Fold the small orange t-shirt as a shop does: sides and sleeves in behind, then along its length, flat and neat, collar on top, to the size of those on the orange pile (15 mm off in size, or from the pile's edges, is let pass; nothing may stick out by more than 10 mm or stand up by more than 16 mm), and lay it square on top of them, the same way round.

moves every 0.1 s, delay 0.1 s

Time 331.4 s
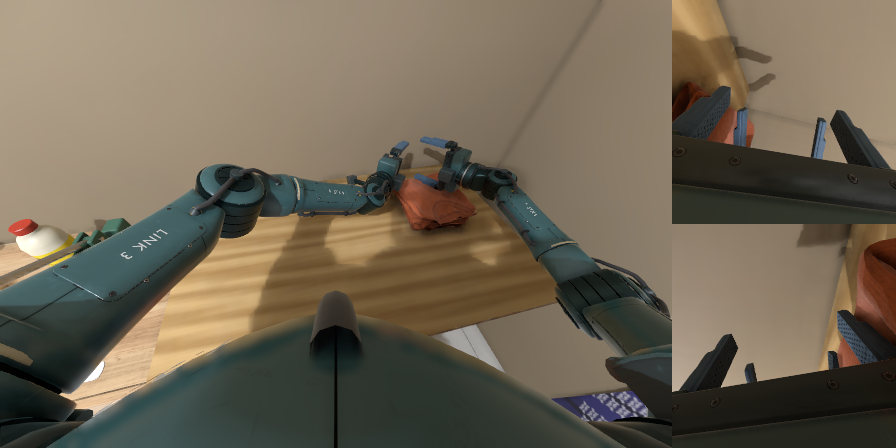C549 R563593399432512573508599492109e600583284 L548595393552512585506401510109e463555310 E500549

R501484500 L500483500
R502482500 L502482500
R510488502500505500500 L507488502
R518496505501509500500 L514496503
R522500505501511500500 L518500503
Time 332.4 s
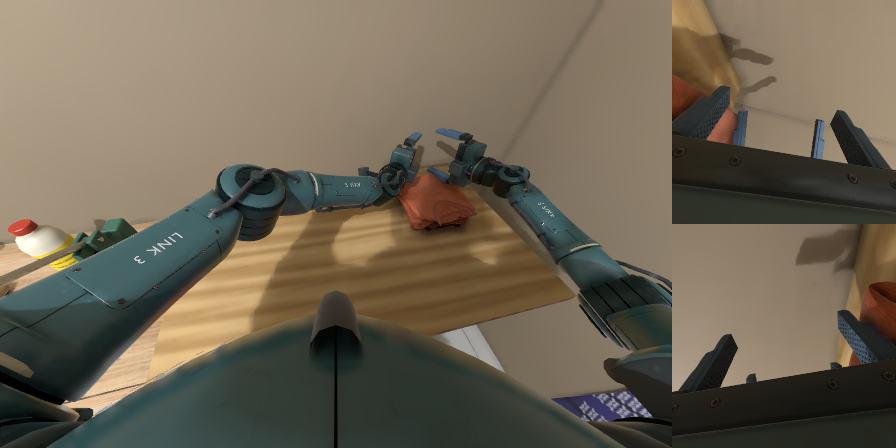C549 R573589401446512583507599490109e606581280 L556591394552512585507401511109e471554307 E500549

R500511500 L500511500
R499508500 L500509500
R500505500
R500504500
hold
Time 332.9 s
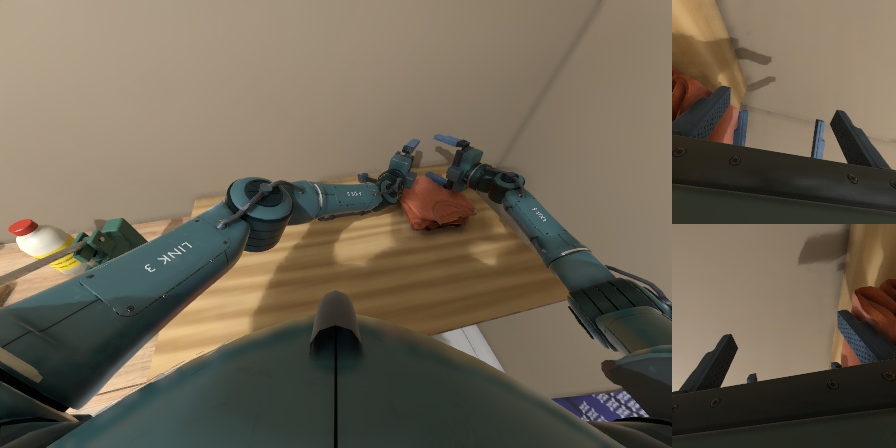C549 R573592401446512583507599490109e604584280 L556595394552512585506401510109e473558305 E500549

hold
R500497500 L500496500
R500490500 L500489500
R500485500 L500484501
R501484501500501501500 L500483499
R509489503500507500500 L503490491
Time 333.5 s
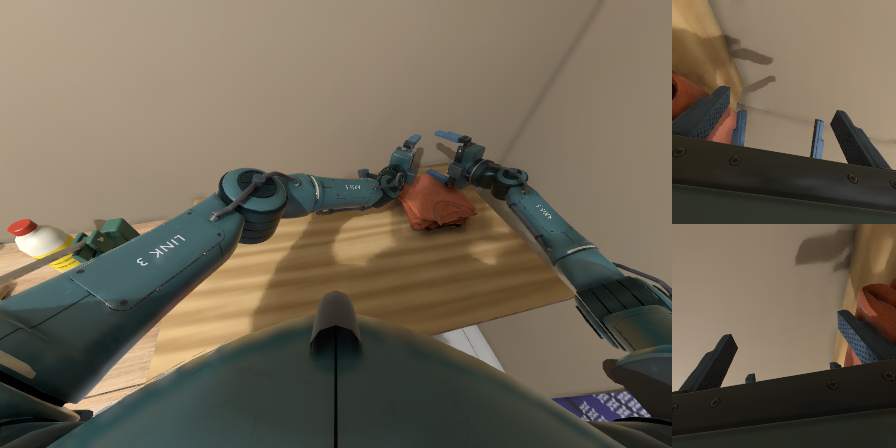C549 R572589401446513583507599490109e606582280 L556591394552512584506401511109e471554307 E500549

R517496504500514500500 L506497483
R521499505500517500500 L508500479
R520499504501516500500 L508501481
R512502502501510500500 L505505489
R504509500 L502509496
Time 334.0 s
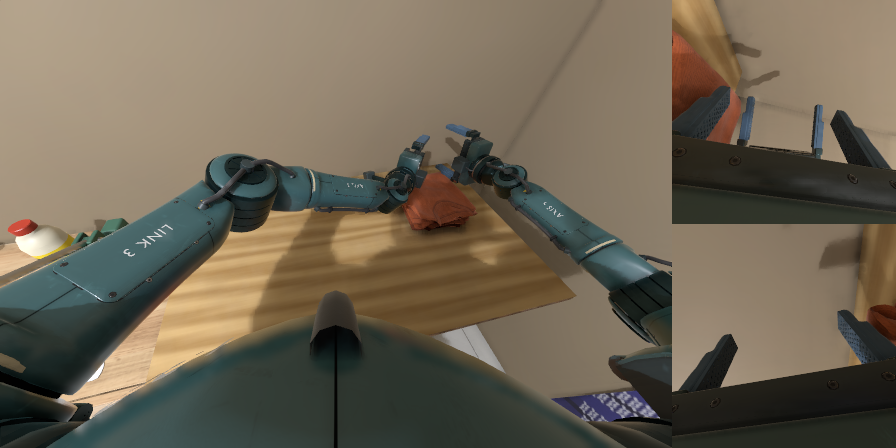C549 R581586403467513593505599488109e613574278 L559588386552512585507401511109e469551309 E500549

R500513500 L500512499
R500515500 L500513500
R501512500 L500511500
R500509500 L500509500
R500506500 L500505500
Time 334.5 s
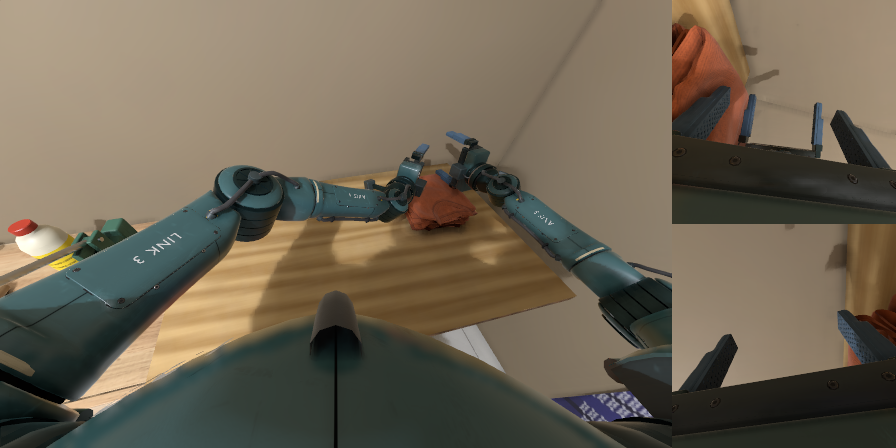C549 R582592403469512594504599488109e610579277 L559594385552512585506401511109e470555307 E500549

hold
hold
hold
hold
R500495500 L500496500
R500488500 L500489500
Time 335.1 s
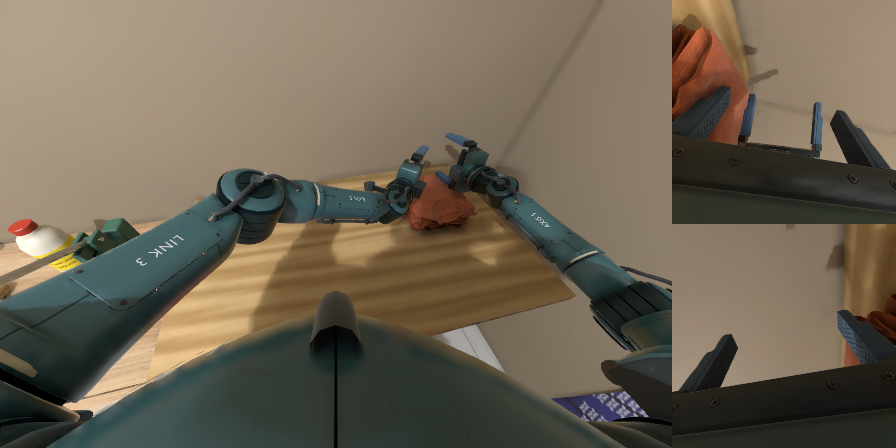C549 R582593404469512594504599488109e609581277 L559594385552512585506401510109e471556307 E500549

R500484500 L500485501
R500483498 L500484500
R503489490 L502490495
R506496479 L504496490
R509499466501499500500e525478475 L506500485
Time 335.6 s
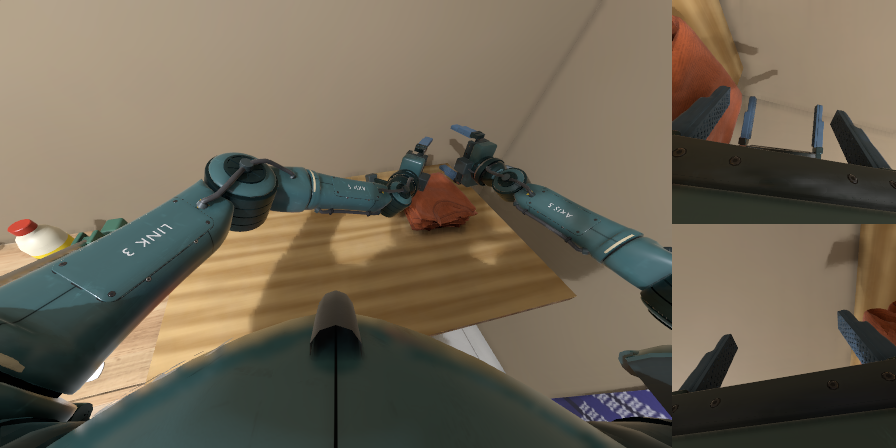C549 R583586400470513594504599488109e617569277 L560588383552513584507401511109e469551309 E500549

R511499458 L506500482
R508500461 L506500484
R505501471 L505500488
R502504485 L503504494
R501508496 L501509498
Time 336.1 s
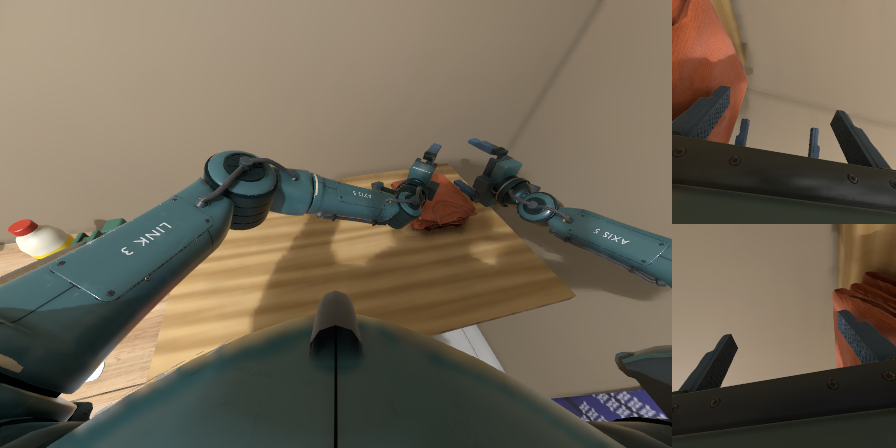C549 R587587382469512594504599489109e628559263 L563588376552512585507401511109e469550309 E500549

R499512500 L500513500
R499514500 L500513500
R500512500 L500511500
R500508500 L500508500
L500505500
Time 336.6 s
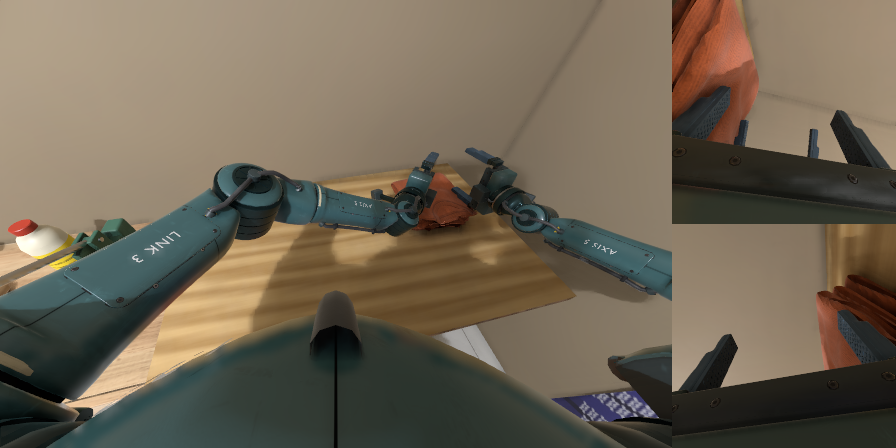C549 R587592382469512594504599489109e627562263 L563594376552512585507401510109e470554308 E500549

R500503500
R500502501499500501500
R500502501
hold
hold
hold
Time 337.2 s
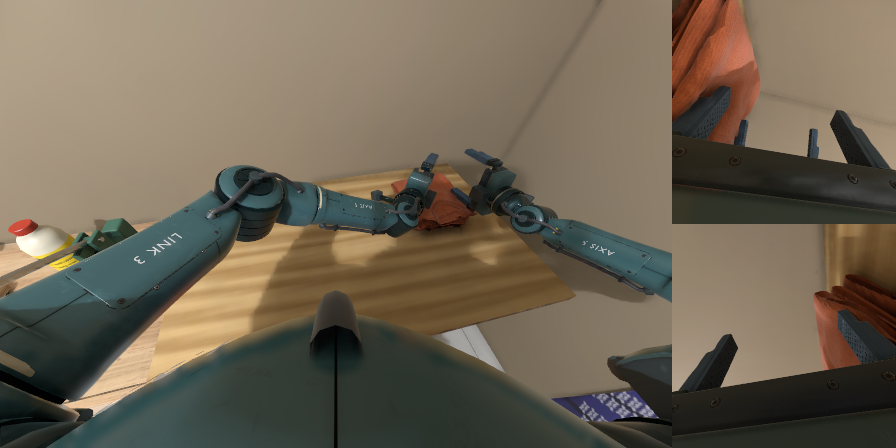C549 R588593382469512594504599488109e627562263 L563594376552512585506401510109e470554307 E500549

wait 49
R500495500 L500496500
R500488500 L500490500
R500484501 L500486500500500500500
R500484500 L500485499
R497489493501496500500 L502490495
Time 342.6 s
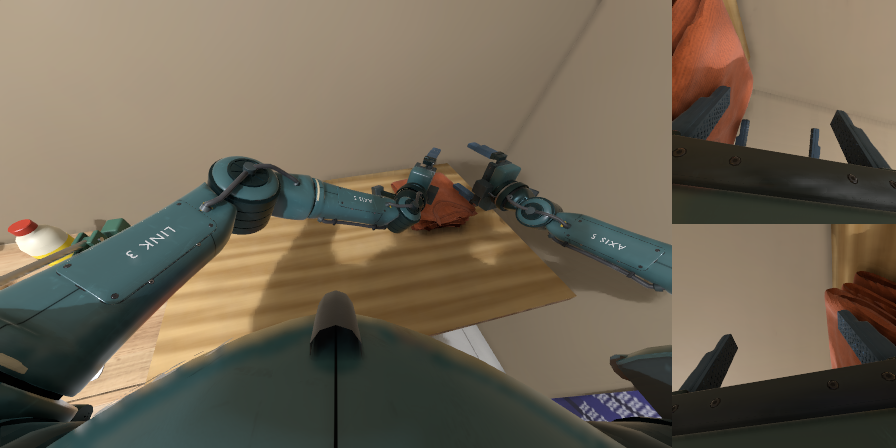C549 R587588382469512594504599488109e628561262 L563590375552512585507401510109e469552308 E500549

R493495486501493500500 L504497489
R491500483500491500500 L505499486
R489499480500489500500 L505500484
R487501476499487500500 L506500481
R491505482499490500500 L505504485
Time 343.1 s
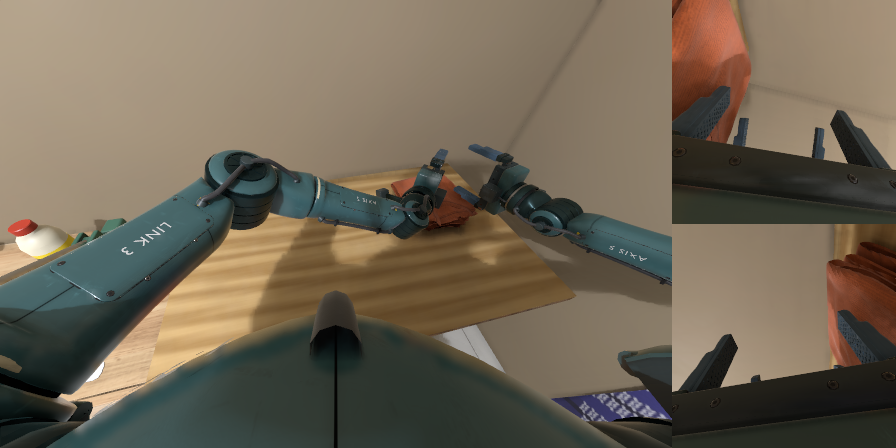C549 R584586374456512589506599490109e631555259 L565588369552512585507401510109e469550309 E500549

R496509492 L503508494
R499512499 L500512500
R500514500 L500514501
R500512500 L500513500
R500509500 L500509500
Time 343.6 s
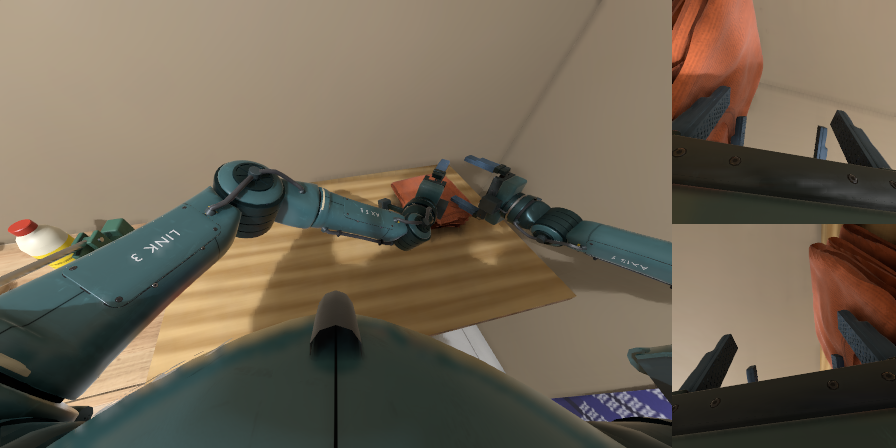C549 R582592370450513586507599489109e631553259 L566593366552512585507401510109e471553307 E500549

R500504500 L500506500
R500502500
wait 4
R500502501
hold
hold
R501495501 L500497500
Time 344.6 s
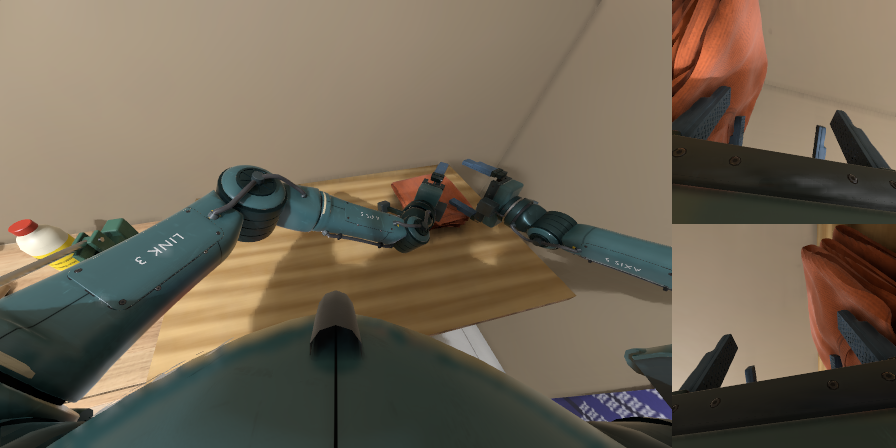C549 R582593371450512586507599490109e631554259 L566595366552512585507401510109e471554307 E500549

R501489501 L500491500
R500483500 L500484500
R500480500 L499480500
R501483502500501500500 L496480500498500501500
R502487504499502499500 L493482500494500501500
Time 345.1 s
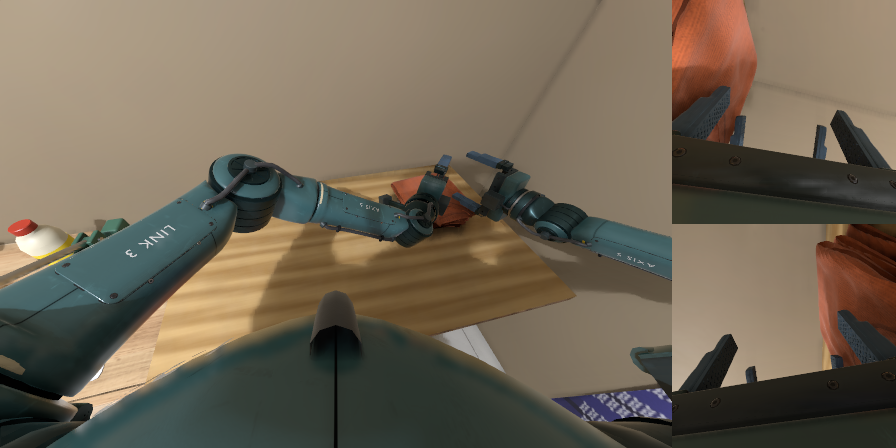C549 R582587371451513586507599489109e632551258 L566589366552512585507401510109e470550308 E500549

R503488506497503499500 L490482500490501501500
R503488508497503498500e500497501 L487482499487501501500e484466506
R504490508496504498500e500495503 L486483499485500500500e486461504
R505490508496504498500 L487483500485500498500e488461501
R505488509497504498500 L490483501486499495500e491467499
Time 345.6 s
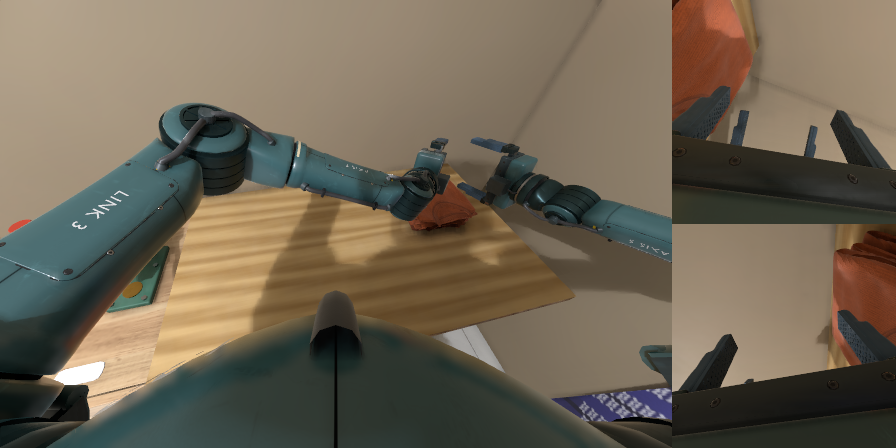C549 R584581374456518588508598484109e632549258 L560579365552529580508405529109e462535312 E500549

R505488509496504498500 L491481502486498493500e491469497
R504488509496505499500 L493481502487497491500e492476497
R504486508497505498500 L493481503489496490500e491486499
R504491506497503498500 L496486503492497491500e490494500
R503492505498502499500 L497491503495498493500
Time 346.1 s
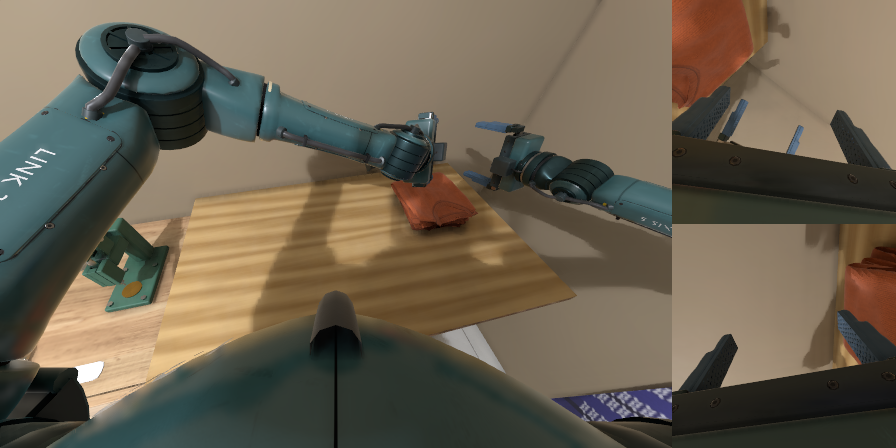C549 R586574378464526590510597476109e632545260 L555569366554541573494415552109e456520311 E500549

L498495501498499496500
hold
hold
hold
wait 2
R501499500 L501501501
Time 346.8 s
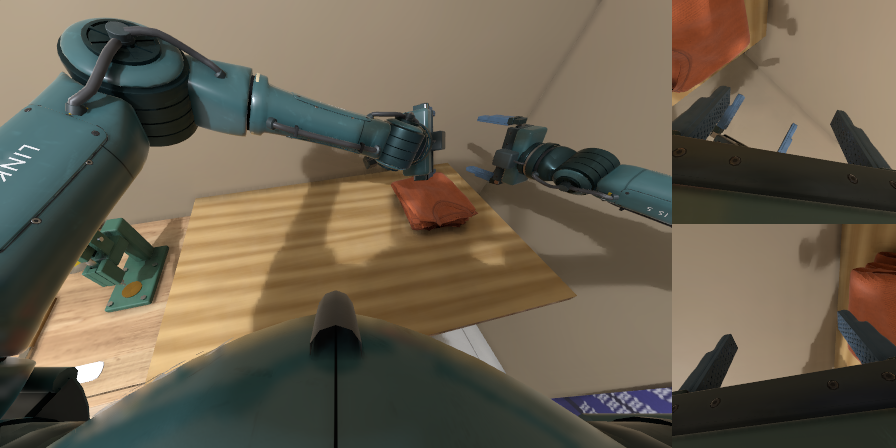C549 R587572379465527590510596474109e632544261 L554566367556540573487418555109e454520311 E500549

hold
hold
hold
R495502500501499501500
R489505501502497501500
R483510501504495501500
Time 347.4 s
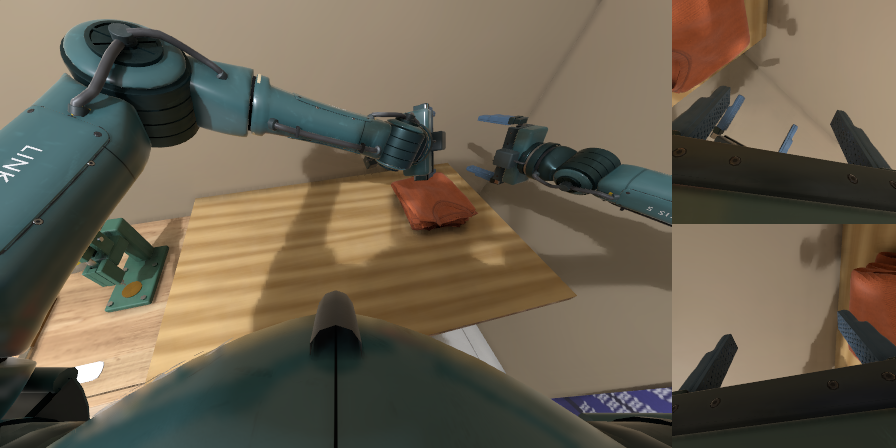C549 R586572379465527590510596475109e632544261 L554566367556540573487418555109e454520311 E500549

R479512501505494502500
R478514500504494503500
R479513500504494503500
R479513500504493502500
R480511501504493501500
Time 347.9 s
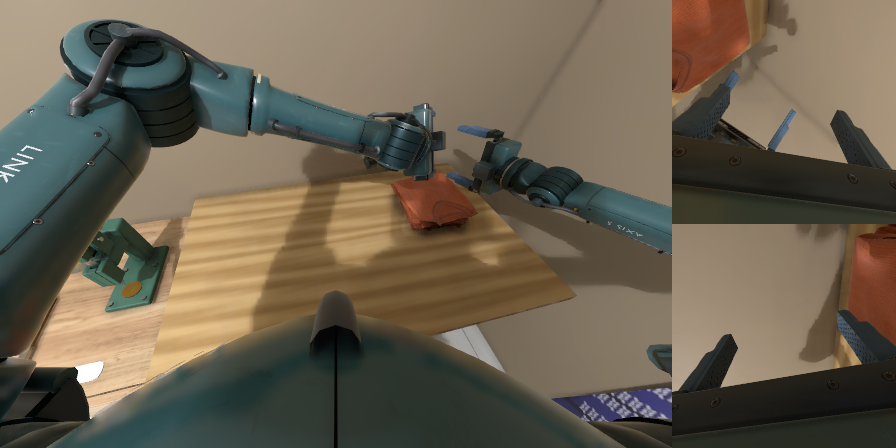C549 R576578380455519587508598483109e629552264 L554566367556540573487418555109e454520311 E500549

R482510502503493501500
R482511501502494502500
R487511500501495501500
R491512500501496501500e495509505
R496512500e496510503
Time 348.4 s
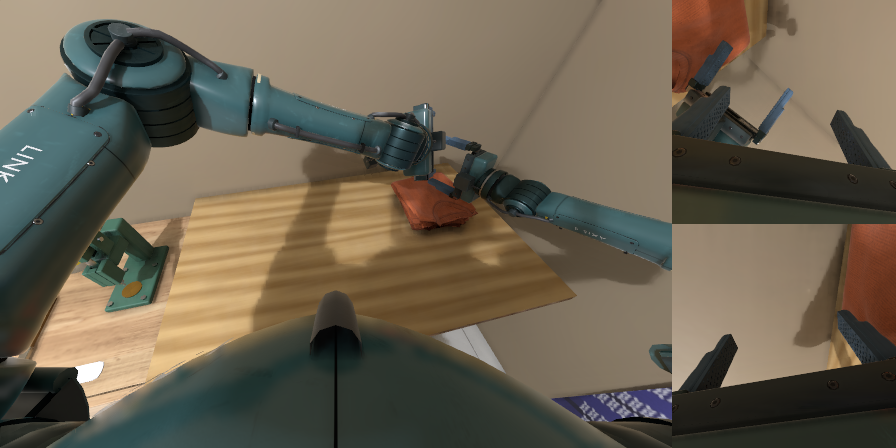C549 R566584380444513582507599489109e626555270 L554566367556540573487418555109e454520311 E500549

R499515500
R500513500
R500512500
R500510500
R500507500
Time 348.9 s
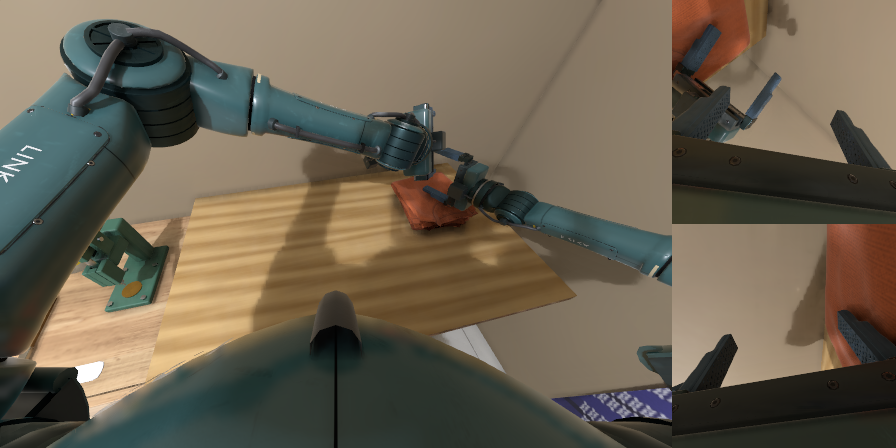C549 R565591381443512581507599490109e625559271 L554566367556540573487418555109e454520311 E500549

R500504500
hold
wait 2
R500501501
R500501503
R499502504
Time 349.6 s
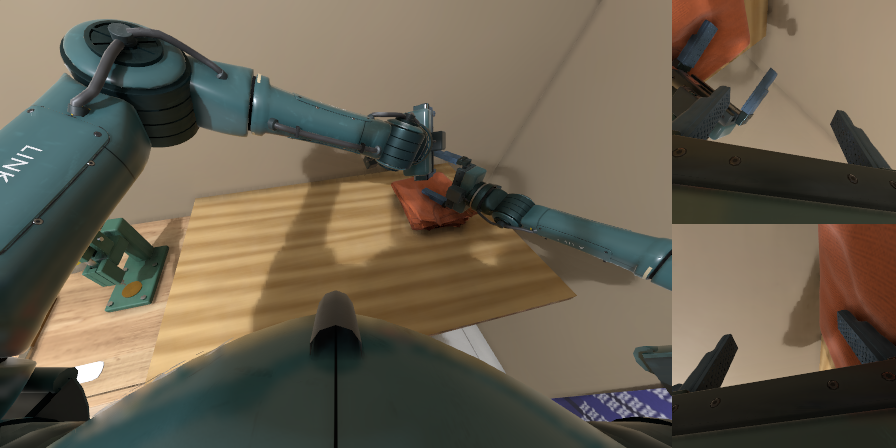C549 R565592381443512581507599490109e624560272 L554566367556540573487418555109e454520311 E500549

R499501506
R499501506
R499501506
R499501505
R499501504
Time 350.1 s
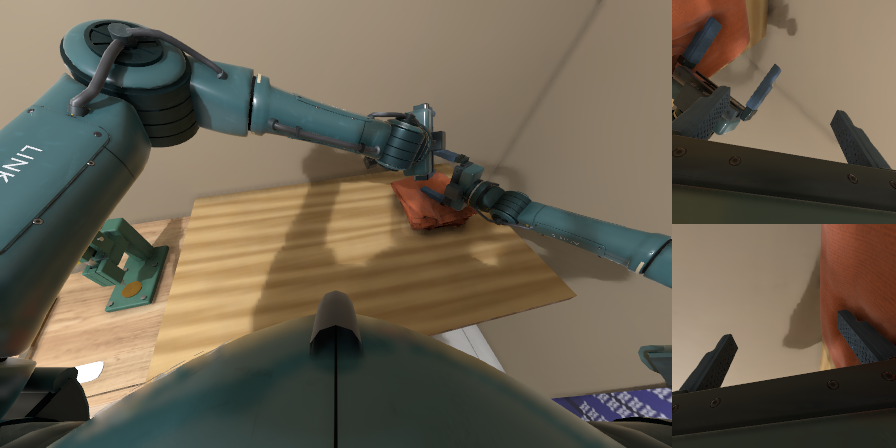C549 R564592383443512581507599490109e623560274 L554566367556540573487418555109e454520311 E500549

R499501503
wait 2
R500501501
hold
R500501500
R500501499
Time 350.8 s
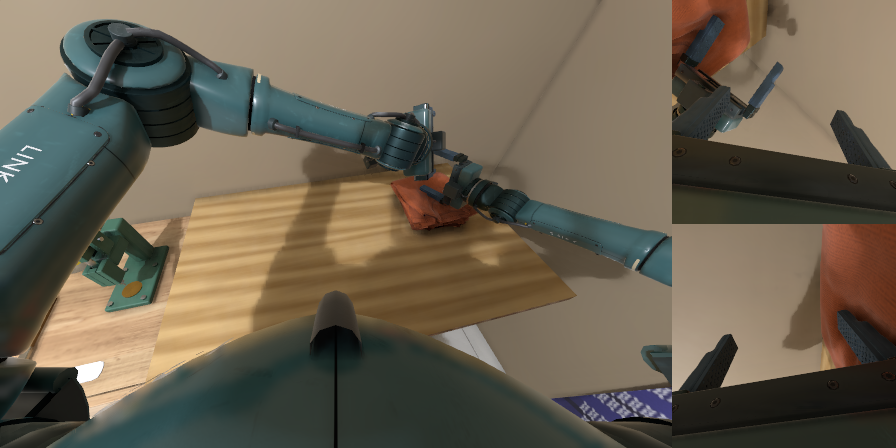C549 R564592384443512581507599490109e622560275 L554566367556540573487418555109e454520311 E500549

R501501497
R501501496
R501501495
R501501494
R501502495
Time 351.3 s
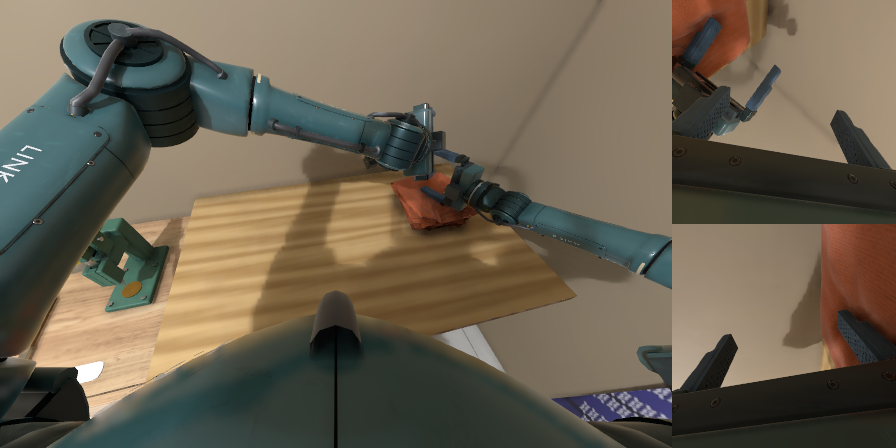C549 R565592382443512581507599491109e623560273 L554566367556540573487418555109e454520311 E500549

R501501496
hold
hold
R500500500
R500498500
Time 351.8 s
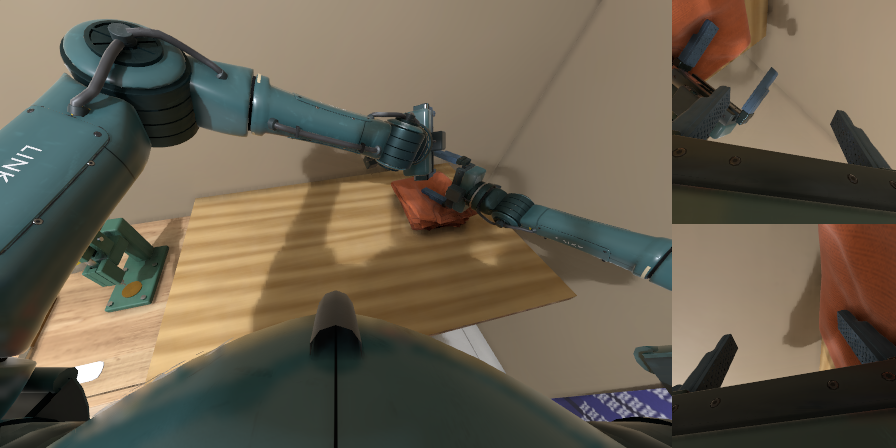C549 R565592381443512581507599491109e624560272 L554566367556540573487418555109e454520311 E500549

R500495500
R500492499
R501489499
R501488500
R501487500
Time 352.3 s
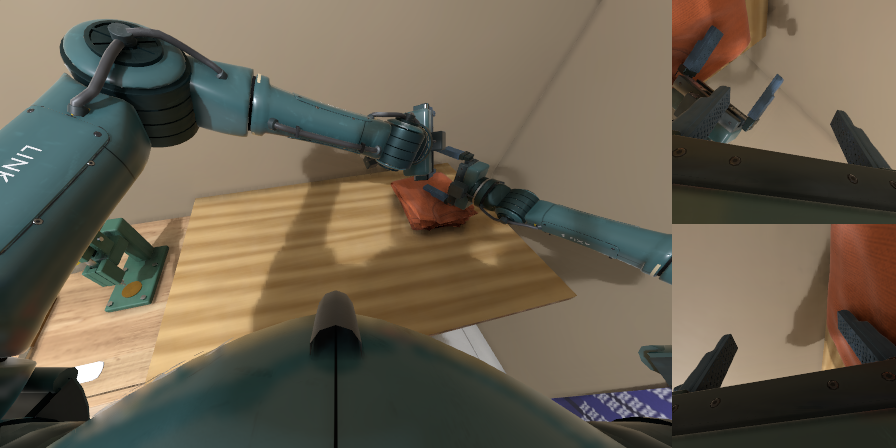C549 R565589381443512581507599490109e625558271 L554566367556540573487418555109e454520311 E500549

R502487498
R508487496499501499500
R515488494499503499500
R522489491499504499500
R528490488498505499500
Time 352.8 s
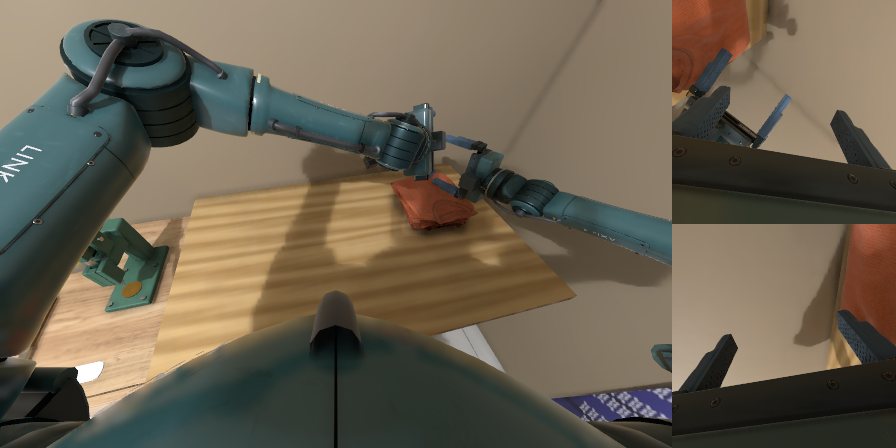C549 R570582379445513583508599489109e628553268 L554566367556540573487418555109e454520311 E500549

R531489488498506499500
R529491488498506499500
R523494491499505499500
R516496494499504500500
R508498497
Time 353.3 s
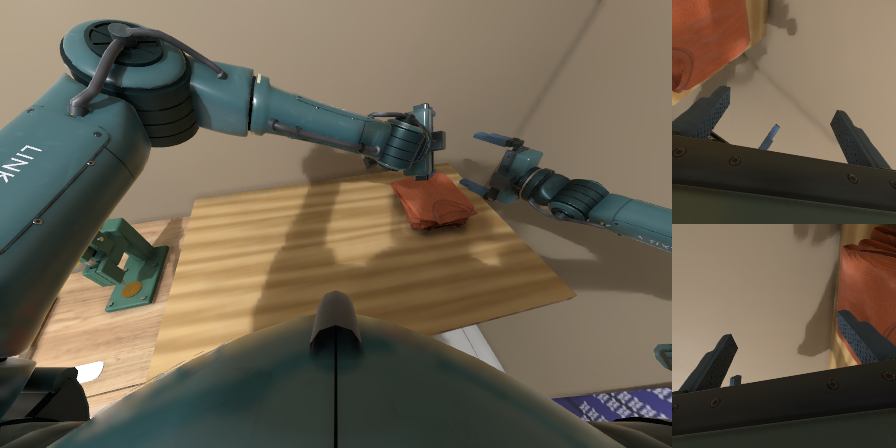C549 R584578373454517587508599485109e633547257 L554566367556540573487418555109e454520311 E500549

hold
hold
R500501503 L501502501501500502500
R499502507501501500500 L502505503502501504500
R498503512501502500500 L503508506505503506500
R498504516501503500500 L505510508508504508500
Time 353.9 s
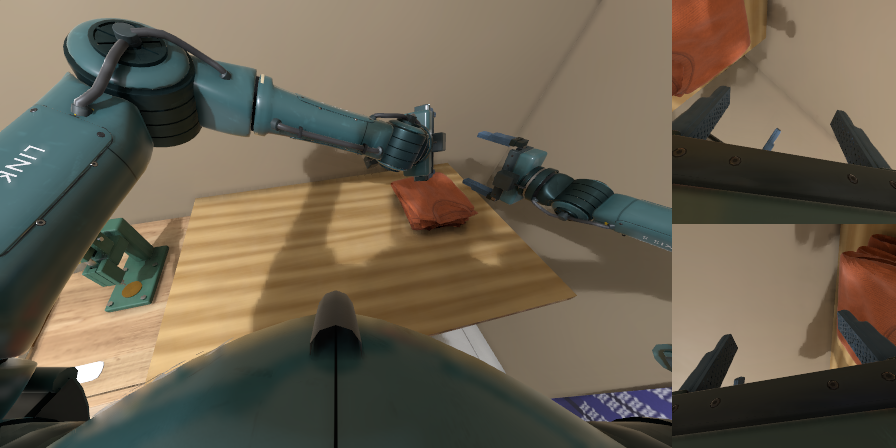C549 R585577374456517588508599485109e633548257 L555567368555541573490417554109e456520311 E500549

R499504520501504500500 L505513510510504509500
R498506521501504501500 L506515510511503508500
R498506521501504501500 L506515511511502506500
R498505520501504501500 L506514510511502505500
R498505519501503500500 L505513510510501503500
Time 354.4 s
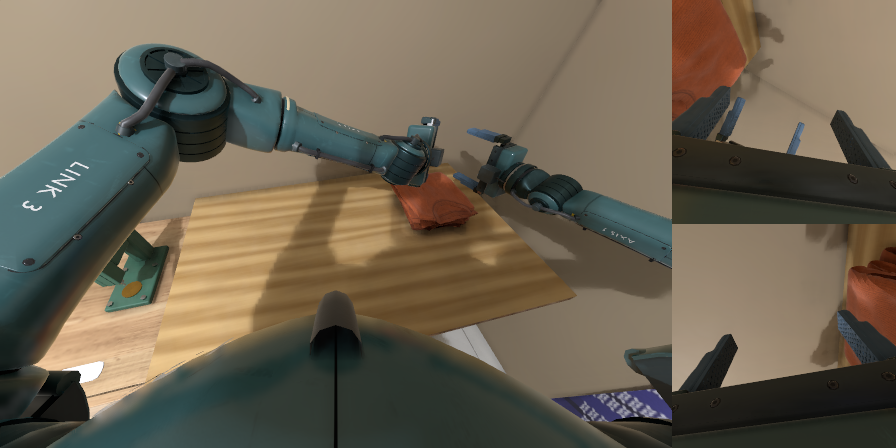C549 R584580384461515591506599486109e628557264 L558575373554535577506408538109e462525310 E500549

R497505519501503500500 L505513510510500502500
R497504520 L505513511510499501500
R497505520501502500500 L505513511510499500500
R497503520501502500500 L504513510509499499500
R497506517500502500500 L503512509508499499500
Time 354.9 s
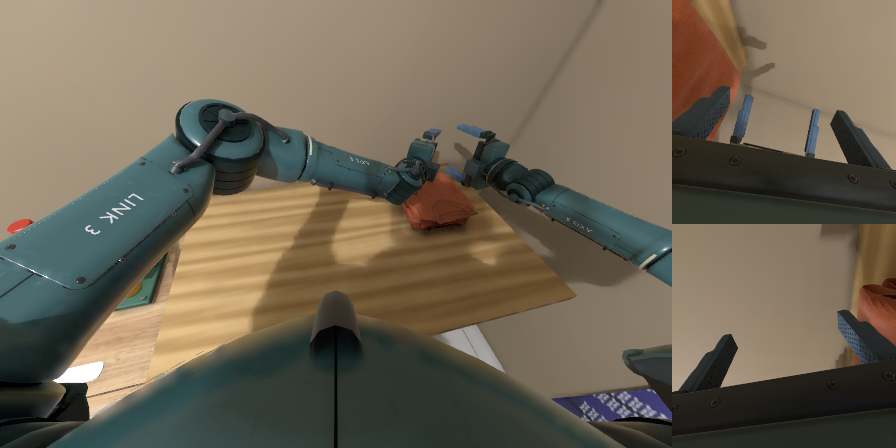C549 R582582395465513593505599488109e622563272 L561582379553522582509402520109e468537310 E500549

R498505513501502500500 L503512507506499498500
R499508508 L502513505504499498500e506524496
R500510504 L501514502e501520496
R500511501 L500513500e500515497
R500514500 L500512500e501512497
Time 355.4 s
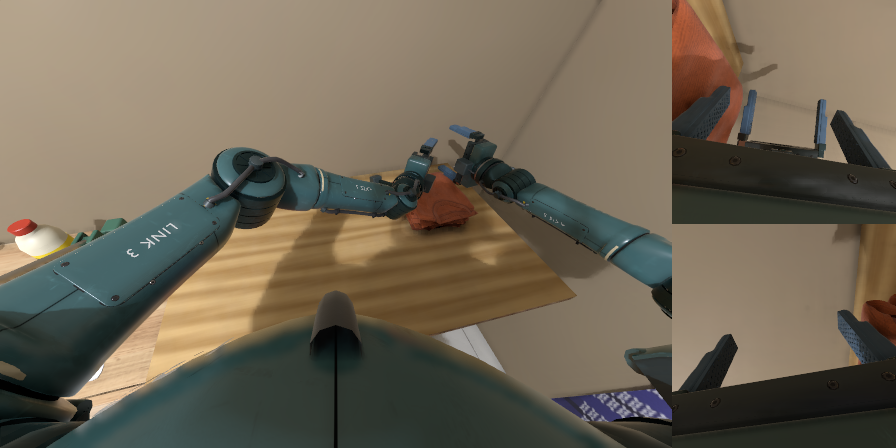C549 R581587401468512594504599489109e618566278 L562589382552512585506401511109e472549308 E500549

R501515500 L500512500
R500512500 L500510500
R500509500 L499508500
R500506500 L500505500
hold
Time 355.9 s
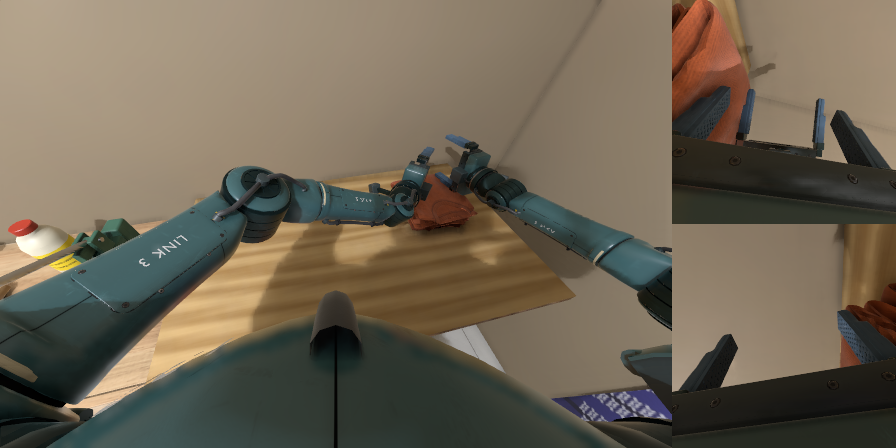C549 R581593401468512594504599489109e616569278 L562594382552512585506401510109e473554306 E500549

L500503500500500501500
R500503500
hold
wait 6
R500502500 L500501501
R500496500 L500496501
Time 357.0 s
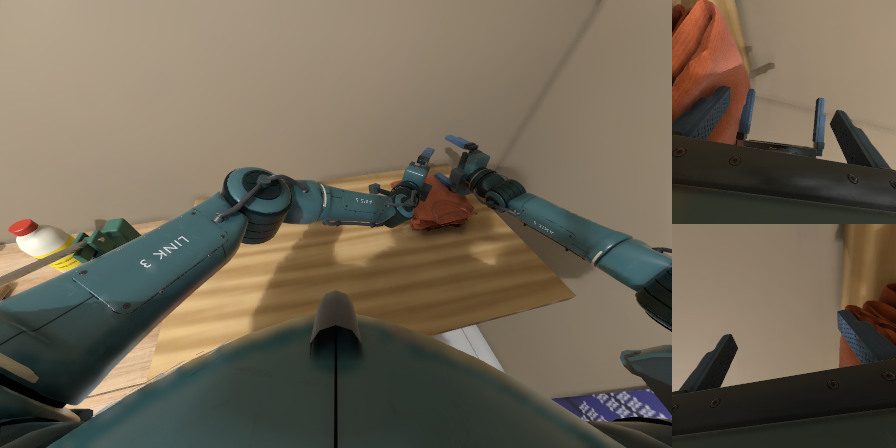C549 R581593401468512594505599489109e616569278 L562594382552512585507401510109e473555306 E500549

R501489500 L500490501
R500483500 L500485500
R500482499 L500485499
R502488494 L501490494
R505496487 L503497488
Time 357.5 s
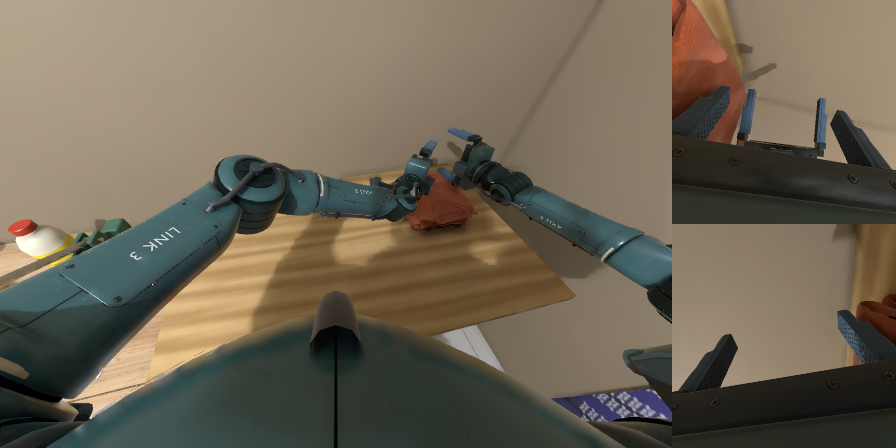C549 R581587400468512594505599488109e618567277 L562589382552512585507401510109e471550308 E500549

R506500478 L505500479
R508500471 L506500473
R509500468 L507500470
R509500469 L508500471
R507500475 L506500477
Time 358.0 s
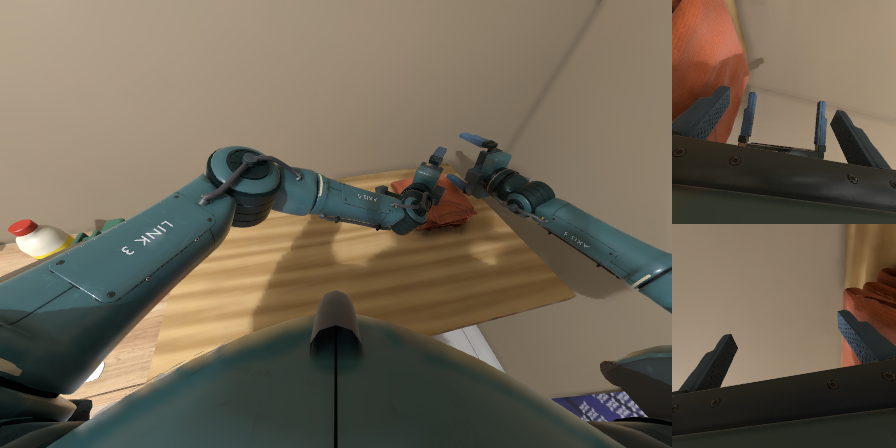C549 R585586388468513594505599488109e623570265 L565588370552512585507401510109e470548308 E500549

R504501483 L504501484
R501505492 L502505492
R501510497500500501500 L501510497
R500514500 L501513500
R500515500 L501515500
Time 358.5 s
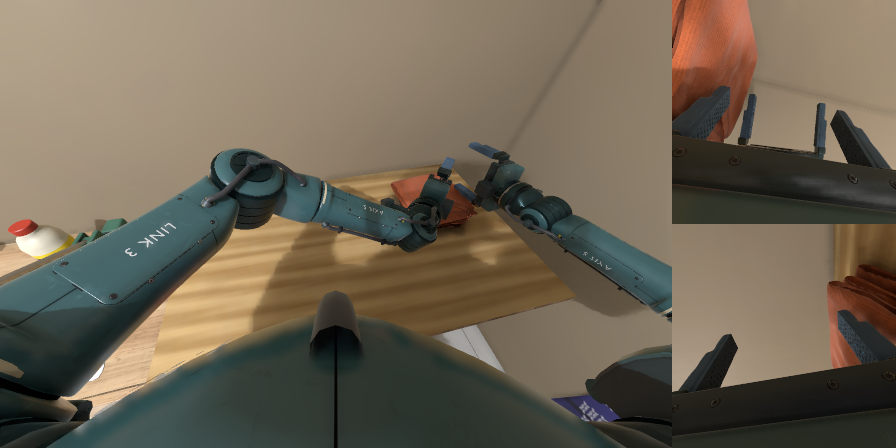C549 R587588380467512594504599489109e625571257 L567590363552512585507401510109e471549308 E500549

R500512500 L500512500
R500509500 L499508500
R500506500 L500505500
hold
hold
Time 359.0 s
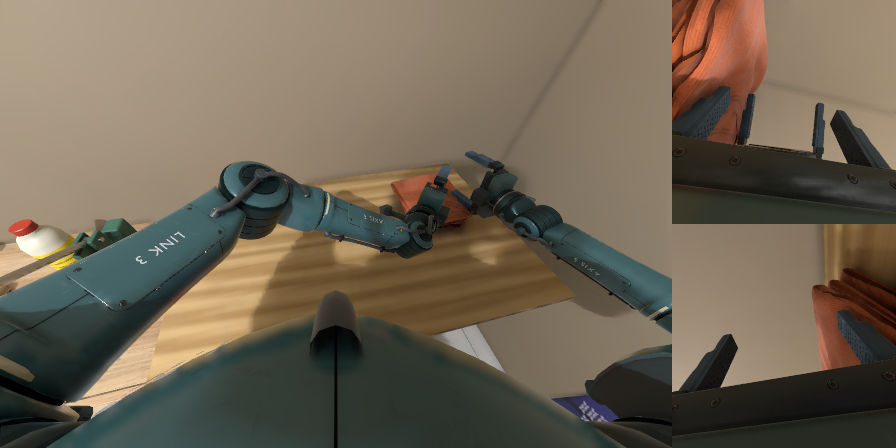C549 R587593380467512594504599489109e624573257 L567595363552512585507401510109e473553307 E500549

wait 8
L500502500
R500499500 L500499500
R500494500 L500494501
R500488501 L500488501
R500483501 L500484500
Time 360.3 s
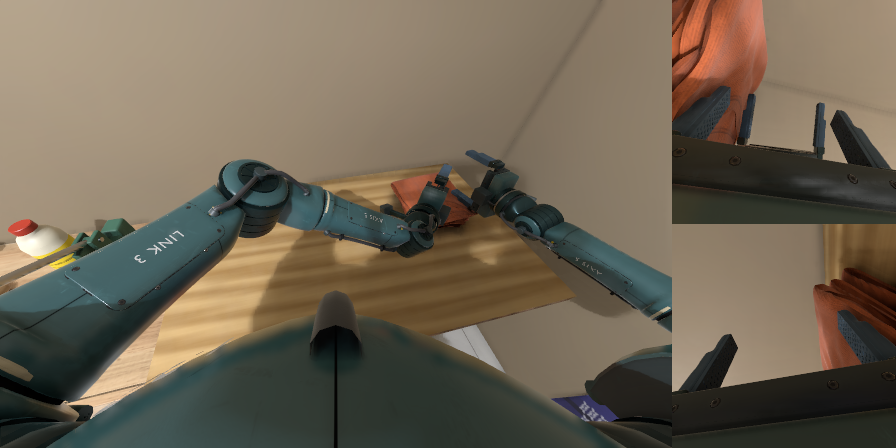C549 R587592380467512594504599489109e625573257 L567594363552512585507401510109e472552307 E500549

R500483500 L500486500
R500488500 L500489500
R500494500 L500494500
hold
hold
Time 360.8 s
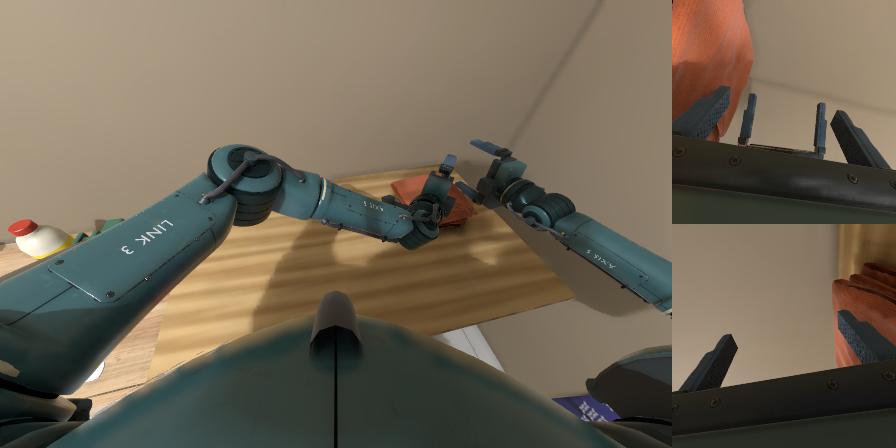C549 R587585380467512594504599489109e626570257 L567587363552512585507401510109e471548308 E500549

hold
R499500493500498500500 L501500496
R497500484500495500500 L502500491
R496499473500492500500e515472485 L504499485
R495499465500490500500e516466481 L505499480
R495500459500489500500 L506500476
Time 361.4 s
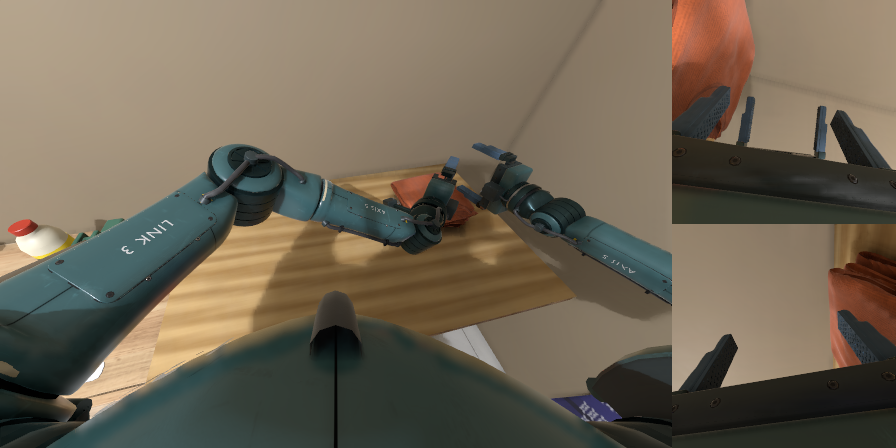C549 R586585373461512591505599489109e630563253 L568587359552512585507401510109e471547308 E500549

R495499458500489500500 L507500475
R497499462499491500500 L507500477
R499500468500494500500 L505500479
R501502475 L505502481
R503504482 L504505484
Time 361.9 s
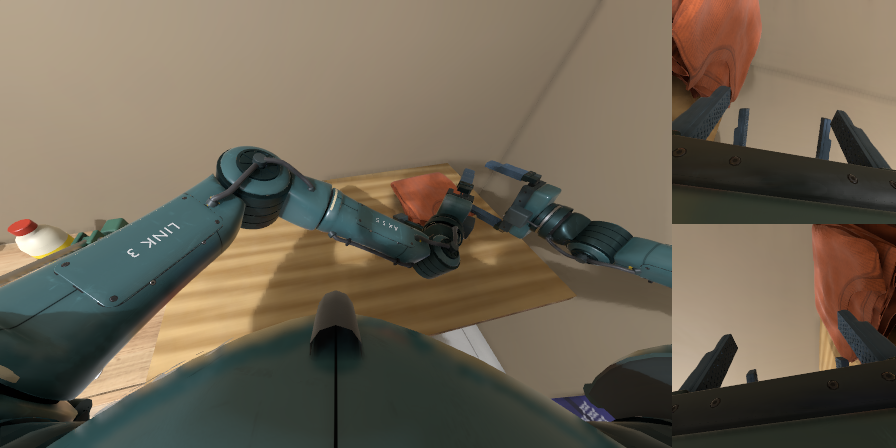C549 R585585353447512584507599490109e635545243 L571587347552512585507401510109e474548307 E500549

R503507487500499500500 L503508488
R502511491 L502511491
R501517495 L502517495
R500522499 L501521499
R500524500 L500524500e499523495
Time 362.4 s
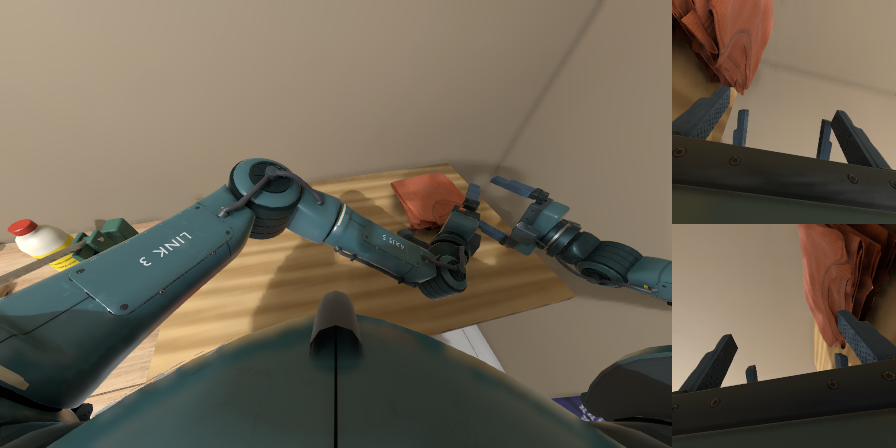C549 R586590347446512583507599490109e636542241 L572592341552512585507401510109e477551305 E500549

R500522500 L499522500e497524495
R499517501 L499518501e498519495
R499512502 L499512502e498512497
R499508503 L499508504e497510498
R499505504 L499505505e496508499
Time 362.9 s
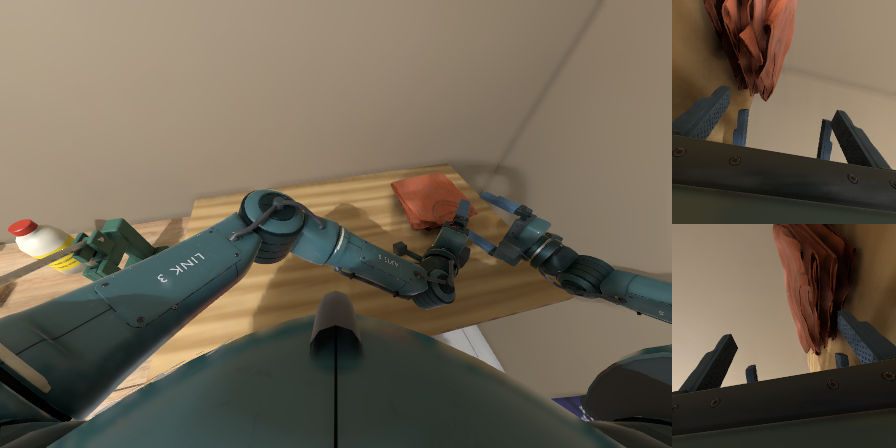C549 R586600347446512583507599490109e635550243 L572602341552512585507401510109e477561302 E500549

R499502505 L499502505
R499500506 L498501505
R499500507 L498500507
R498500508 L498500508
R498500506 L499500506
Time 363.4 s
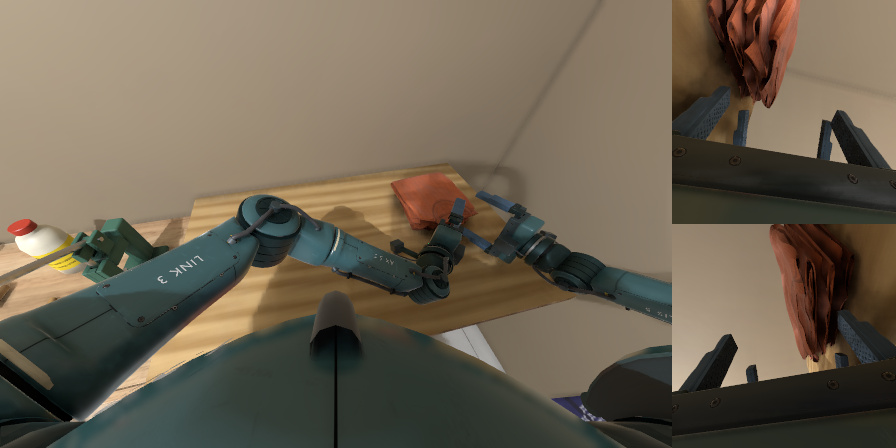C549 R585601350446512583507599490109e634553245 L571603344552512585507401510109e475563302 E500549

R499500504 L499500504
hold
hold
hold
R500500501 L500500501
R500500502 L500500503
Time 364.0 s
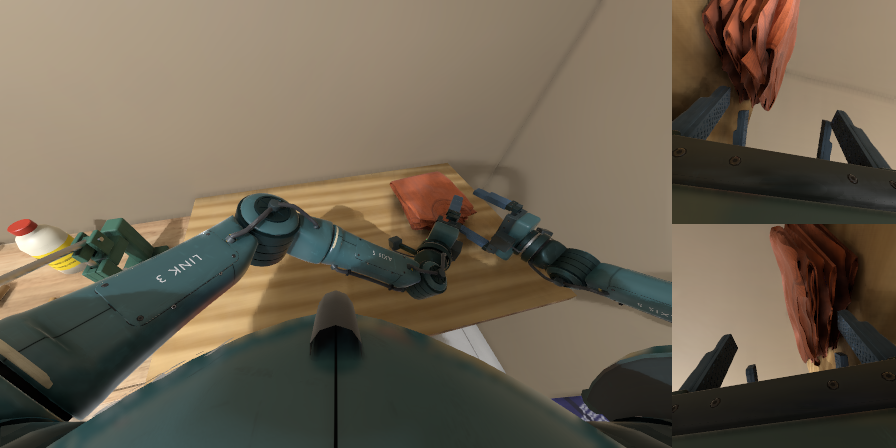C549 R584601352446512583507599490109e634555245 L571603346552512585507401510109e475563303 E500549

R499500504 L499500504
R499500505 L499499505
R499500505 L499499506
R499500505 L499500506
R499501505 L498500506
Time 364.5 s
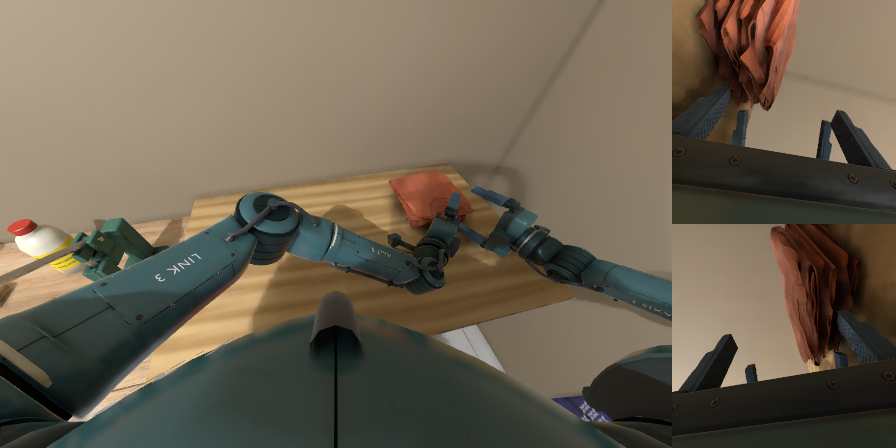C549 R584601354446512583507599490109e633556246 L571603348552512585507401510109e475563303 E500549

R499501506 L498500507
R499500507 L498500508
R498500508 L499500508
R498500508 L499500509
R498500509 L498500509
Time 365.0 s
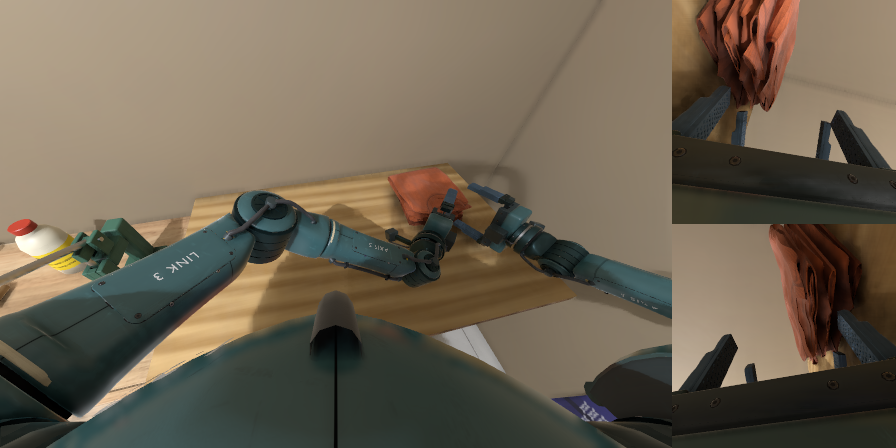C549 R583601358446512583507599490109e632558249 L570603352552512585507401510109e474562303 E500549

R499500509 L498500509
R498500509 L498500509
R498500509 L498500509
R498500509 L499500508
R499500508 L499500507
